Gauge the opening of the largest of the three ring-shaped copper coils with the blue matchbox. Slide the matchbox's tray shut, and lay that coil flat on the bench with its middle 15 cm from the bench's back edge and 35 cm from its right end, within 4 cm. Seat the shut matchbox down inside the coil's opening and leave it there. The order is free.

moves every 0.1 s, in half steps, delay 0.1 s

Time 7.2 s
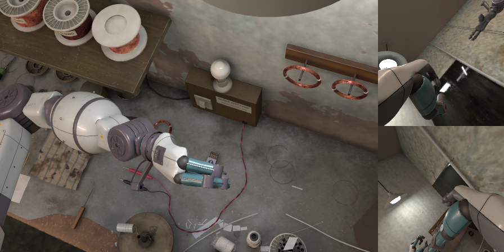C568 R486656187488517598597479515119t521486652i530630654m506630655e440753078 L492700302596517476490596528013t524466633i526418635m508446593e343758368

L508516538463486499500e488514495
L507516542463484499500e490514493
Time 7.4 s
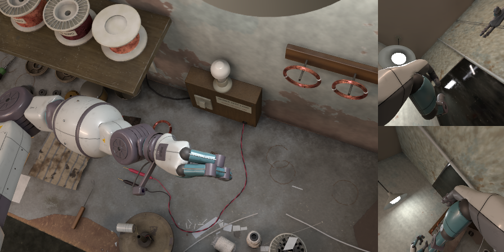C568 R486656187488517598597479515119t521486652i530630654m506630655e440753078 L493701306597514478489598514013t524466633i526418635m508446593e342759367

L507520545463482499500
L508520551465478500500
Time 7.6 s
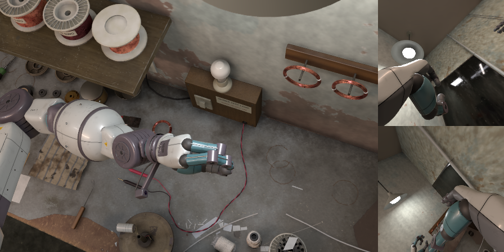C568 R486656187488517598597479515119t521486652i530630654m506630655e439753078 L494702310598511481489599503013t524466633i526418635m508446593e341760367

L509526555466476501500
L508528559467476500500e500518494
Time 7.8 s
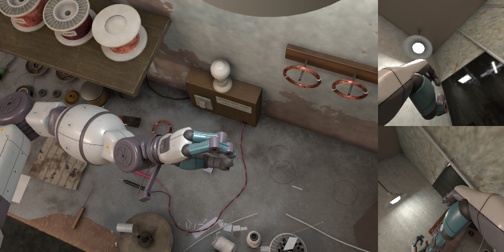C568 R486656187488517598597479515119t521486652i530630654m506630655e439753078 L495706317599509489489598486013t524466633i526418635m508446593e340764366

L507532563469474498500e503522491
L507534569470472500500e507524490
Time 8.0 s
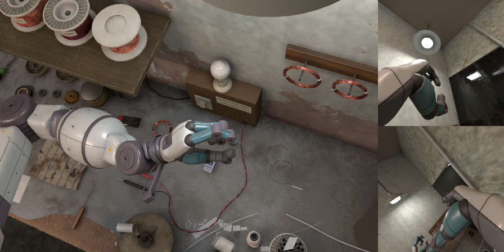C568 R487656187488517598597480515119t521486652i530630654m506630655e439753078 L495709324600508497491596473013t524466633i526418635m508446593e340766365

L507532575473470500500e512528487
L509540582474468498500e516536485
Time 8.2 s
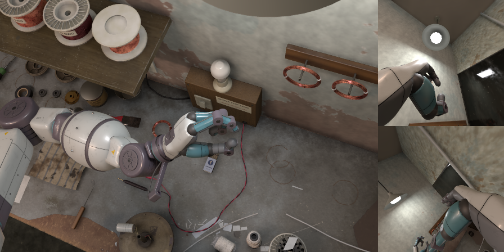C568 R486656187488517598597479515119t521486652i530630654m506630655e439752078 L496712330600508504494594465013t524466633i526418635m508446593e341768364

L510542589477466495500e521542481
L513546594480464495500e527548476
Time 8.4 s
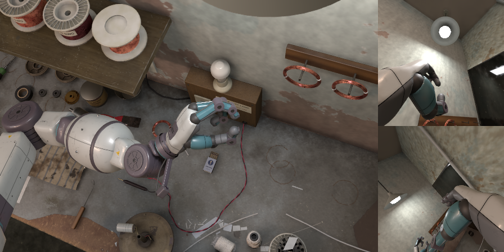C568 R486656187488517598597480515119t521486652i530630654m506630655e439753078 L497717342598508517501589454013t524466633i526418635m508446593e343774361

L513546597481464494500e532554472
L515550596484466491500e536558468
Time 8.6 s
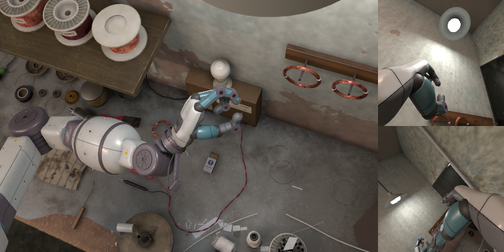C568 R486656187488517598597479515119t521486652i530630654m506630655e439753078 L498722353595507529509585449013t524466633i526418635m508446593e346779358

L515548587487468491500e540556466
L517546576490470490500e544552464
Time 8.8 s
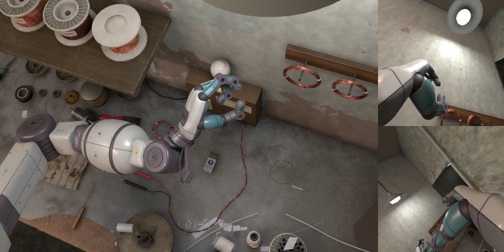C568 R486656187488517598597479515119t521486652i530630654m506630655e439753078 L499727363592505539518582446013t524466633i526418635m508446593e350785355

L515540557493474493500
L513530539496480493500
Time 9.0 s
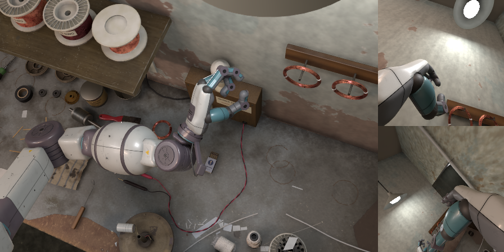C568 R486656187488517598597479515119t521486652i530630654m506630655e439752078 L501732370588504548526580446013t524466633i526418635m508446593e354790351

L508518521497486494500
hold
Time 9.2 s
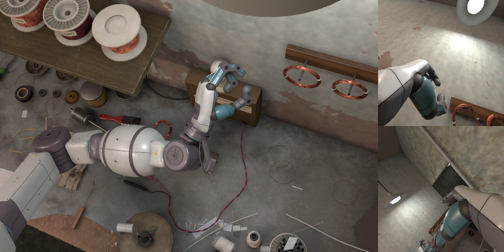C568 R487656187488517598597480515119t521486652i530630654m506630655e439753078 L502734373585503552530579446013t524466633i526418635m508446593e357793349

hold
hold
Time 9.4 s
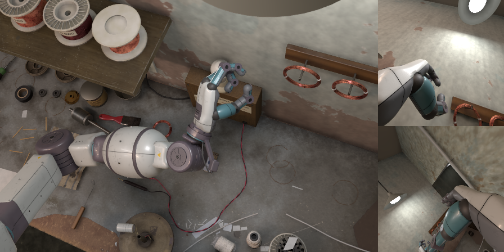C568 R487656187488517598597479515119t521486652i530630654m506630655e439753078 L502734373585503553531579447013t524466633i526418635m508446593e358794348

L501502501
L516502504
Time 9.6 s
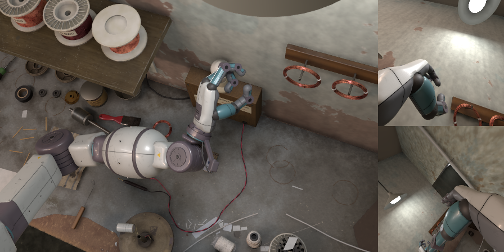C568 R486656187488517598597479515119t521486652i530630654m506630655e439753078 L502734373585503553531579447013t524466633i526418635m508446593e358794348

L534504507
L553506511e548498493
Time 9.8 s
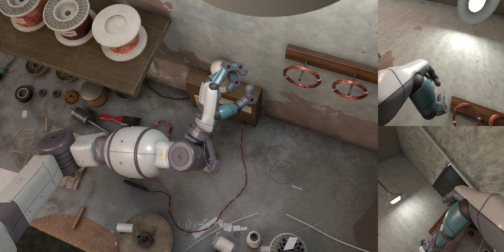C568 R486656187488517598597479515119t521486652i530630654m506630655e439753078 L505735374585503553531579447013t524466633i526418635m508446593e361794347

L566508515e558496491
L574508520e567498486
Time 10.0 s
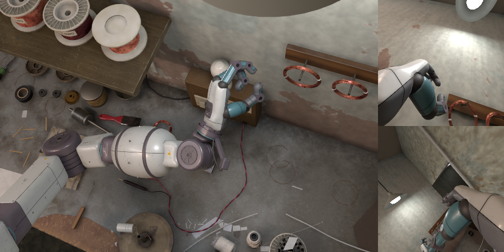C568 R486656187488517598597479515119t521486652i530630654m506630655e439753078 L512736375585503553531579447013t524466633i526418635m508446593e367794347

L577508523e570500480
L570506524e564496481
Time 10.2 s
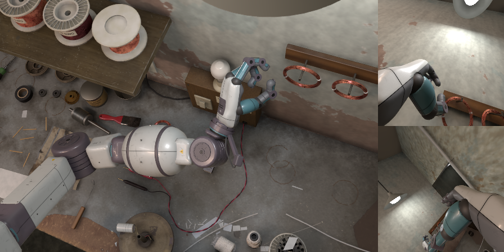C568 R486656187488517598597479515119t521486652i530630654m506630655e439753078 L518736377585503553531579447013t524466633i526418635m508446593e371794346

L560502526e555492485
L545504522e541492491
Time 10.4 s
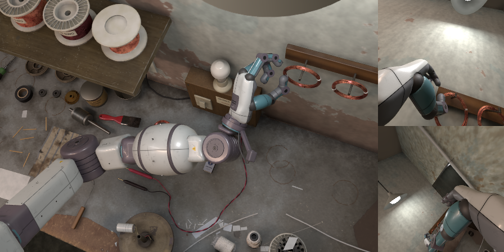C568 R487656187488517598597479515119t521486652i530630654m506630655e439752078 L527737380585503553531579447013t524466633i526418635m508446593e381793343

L530504517e527494495
L515500511
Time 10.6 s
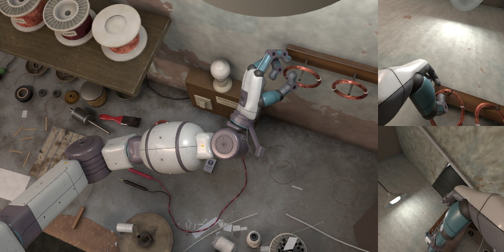C568 R487656187488517598597480515119t521486652i530630654m506630655e439753078 L531737382585503553531579447013t524466633i526418635m508446593e384793342

hold
hold
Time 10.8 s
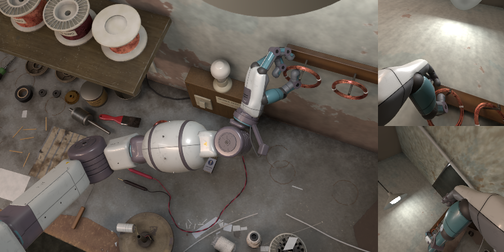C568 R487656187488517598597479515119t521486652i530630654m506630655e439752078 L531737383585503553531579447013t524466633i526418635m508446593e384792342

hold
hold
hold
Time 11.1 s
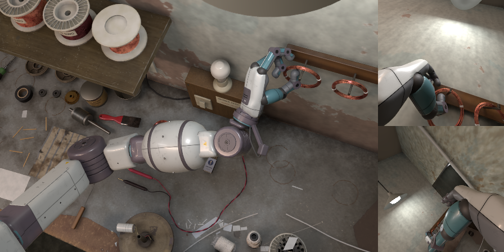C568 R487656187488517598597479515119t521486652i530630654m506630655e439753078 L531737383585503553531579446013t524466633i526418635m508446593e384792342

L500500497t500497500i500503500
L500500494t500495500i501505500
hold
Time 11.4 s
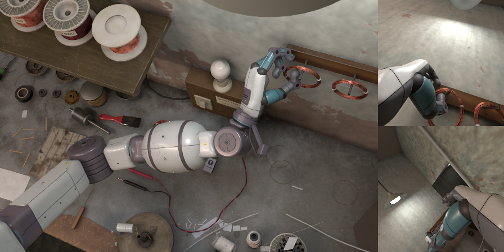C568 R486656187488517598597479515119t521486652i530630654m506630655e439753078 L531737382585503553531579446010t524463633i526420635m508446593e384792342

L500502497i501505500
Li500505500
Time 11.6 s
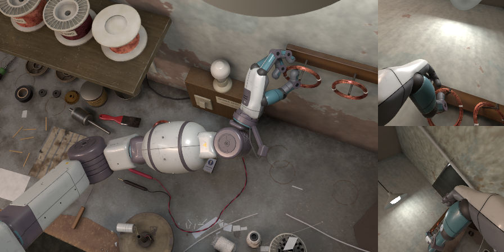C568 R486656187488517598597479515119t521486652i530630654m506630655e439753078 L531737382585503553531579446006t524461633i527423635m508446593e384793342

Lt500499500
Lt500498500i500505500
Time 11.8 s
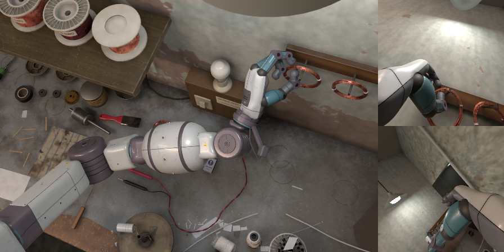C568 R486656187488517598597479515119t521486652i530630654m506630655e439753078 L531738382585503553531579446004t524460633i527426635m508446593e384793342

Lt500497500i501505500
Lt500496500
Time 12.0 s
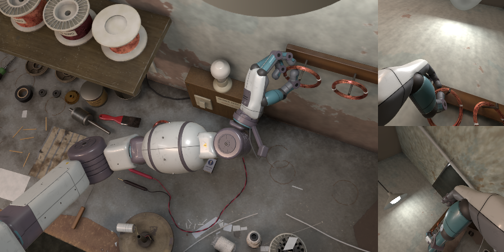C568 R486656187488517598597479515119t521486652i530630654m506630655e439753078 L531737382585503553531579446001t524459633i527429635m508446593e384793342

Lt500496500i501505500
Lt500496500i500505500
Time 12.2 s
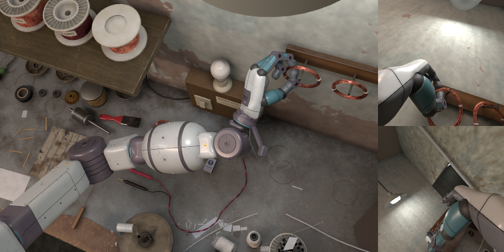C568 R486656187488517598597479515119t521486652i530630654m506630655e439753078 L531737382585503553531579446000t524457634i528431635m508446593e384793342

Lt500498499i500502499m500500499
Lt501495497i501504497m500500496
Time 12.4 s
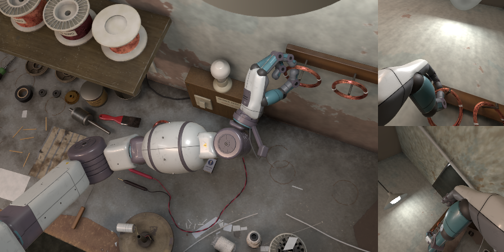C568 R486656187488517598597479515119t521486652i530630654m506630655e439753078 L531737382585503553531579446000t524457634i527432636m508446593e384793342

Lt501492495i502506495
Lt501493496m500500496
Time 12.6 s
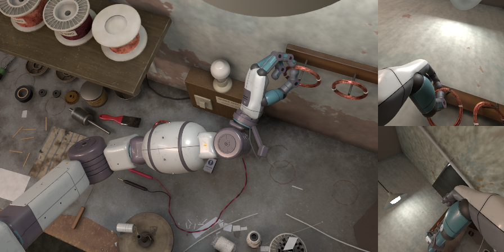C568 R486656187488517598597479515119t521486652i530630654m506630655e439753078 L531737382585503553531579446000t525456633i528432635m508446590e384793342

Lt501492496i501508496m500500496
L501496499t501492497m500500496
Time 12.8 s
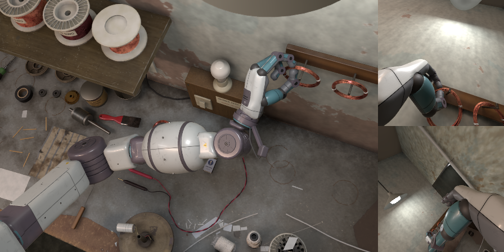C568 R486656187488517598597479515119t521486652i530630654m506630655e439753078 L531737382585503553531579446000t525456632i528432634m508445588e384793342

L504480498m500500496
L504464490m500500496
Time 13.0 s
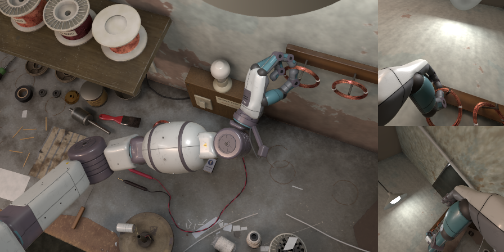C568 R486656187488517598597479515119t521486652i530630654m506630655e439753078 L531737381585503553531579446000t524456633i528432635m508445586e384793342

L495460468
L485470443497500503500m500500496e499504499
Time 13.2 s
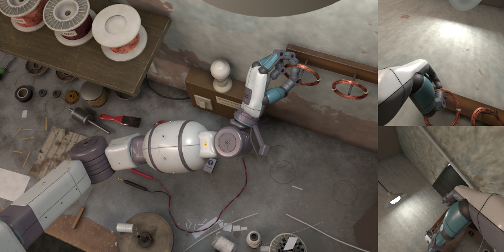C568 R487656187488517598597479516119t521486652i530630654m506630655e439753078 L531732379585503553531579446000t523455633i528432635m508445583e386792341

L479496423495504506500e488512495
L481524417492506509500e481522491
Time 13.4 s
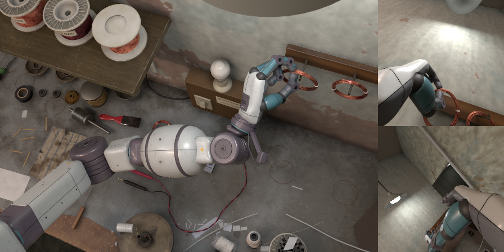C568 R486656187488517598597479516119t521486652i530630654m506630655e439753078 L530730373585505553529578445000t523455633i528432635m508445581e386792341

L495564441488510513500m500499498e477524490
L512592470484514518500e474520495
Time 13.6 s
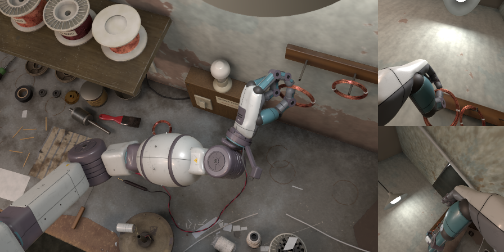C568 R486656186488517598597480516119t521486652i530630654m506630655e439753078 L528737364586512549523577441000t523455633i528432635m508445580e382796340

L521602487481516521500e473512500
L521606489480518522500e473506505
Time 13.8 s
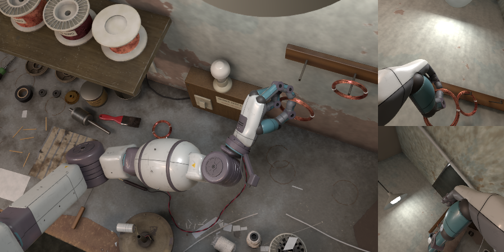C568 R487656187488517598597480515119t521486652i530630654m506630655e439753078 L530748362588521543514574434000t523455633i528432635m508444579e380797340

L519604488478518523500e475500509
L519602488478518526500e479496511
